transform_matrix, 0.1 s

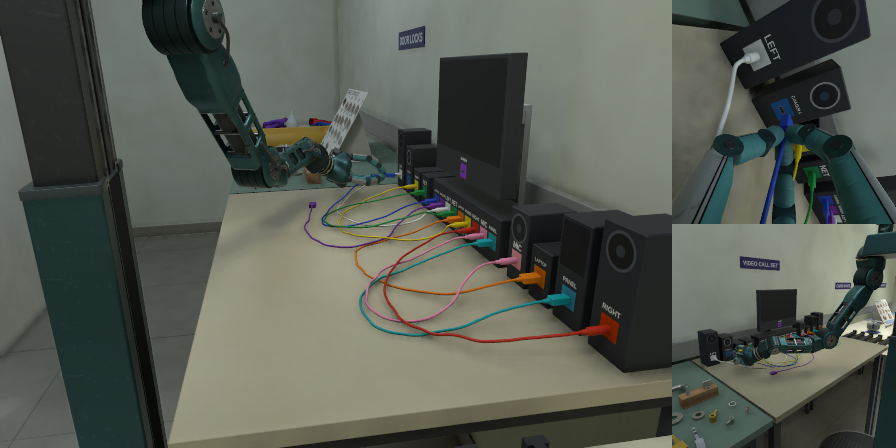R 567 411 912, 97 -13 -19, 1 -81 58, 1, tips 0 -9 153, 9 5 154, -6 4 152. Base. Camera 84 -891 1210, 25 92 -30, 96 -27 -3
matrix: 0.230 0.011 0.973 0.567 0.570 -0.812 -0.126 0.411 0.788 0.584 -0.193 0.912; gripper: 0.001; thumb: 0.000 -0.009 0.153; index: 0.009 0.005 0.154; middle: -0.006 0.004 0.152
base: 0.000 0.000 0.000

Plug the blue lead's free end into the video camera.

matrix: 0.229 0.016 0.973 0.577 0.570 -0.813 -0.121 0.410 0.789 0.583 -0.195 0.901; gripper: 0.000; thumb: 0.000 -0.003 0.150; index: -0.002 -0.002 0.147; middle: -0.005 0.003 0.151
